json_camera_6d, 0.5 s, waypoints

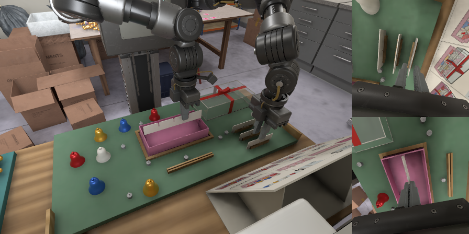R 29 -5 670, 1 76 65, 41 59 -69, 1. L 271 52 639, 0 75 66, 40 60 -69, 17. Base. Camera 540, 0 -75 -66
{"right": {"position": [0.029, -0.005, 0.670], "rotation": [0.914, -0.272, 0.303, 0.407, 0.594, -0.695], "gripper": 0.001}, "left": {"position": [0.271, 0.052, 0.639], "rotation": [0.915, -0.267, 0.304, 0.404, 0.603, -0.688], "gripper": 0.017}, "base": [0.000, 0.000, 0.000]}

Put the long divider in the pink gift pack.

{"right": {"position": [0.028, -0.004, 0.678], "rotation": [0.914, -0.271, 0.303, 0.406, 0.600, -0.689], "gripper": 0.000}, "left": {"position": [0.271, 0.052, 0.639], "rotation": [0.915, -0.266, 0.304, 0.404, 0.602, -0.689], "gripper": 0.017}, "base": [0.000, 0.000, 0.000]}
